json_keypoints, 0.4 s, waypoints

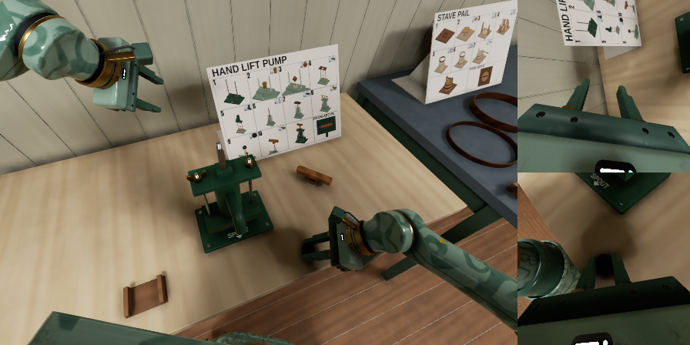R 366 -81 18, -2 67 -74, 100 3 0, 27. L 543 300 300, 63 -14 -76, -77 -2 -63, 50. Base. Head 9 52. Camera 149 12 584, 61 10 -79, 16 -99 0
{"right": {"points": [368.3, -161.4, 106.5, 342.2, -81.3, 17.8, 389.7, -80.1, 17.6]}, "left": {"points": [467.1, 316.8, 391.2, 515.6, 299.1, 277.4, 569.7, 300.5, 321.7]}, "base": [0.0, 0.0, 0.000], "head": [0.158, 0.908]}

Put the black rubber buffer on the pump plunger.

{"right": {"points": [385.1, -120.8, 238.9, 355.0, -43.0, 149.6, 400.8, -38.8, 149.7]}, "left": {"points": [466.7, 316.6, 391.4, 515.2, 298.9, 277.6, 569.3, 300.3, 321.9]}}
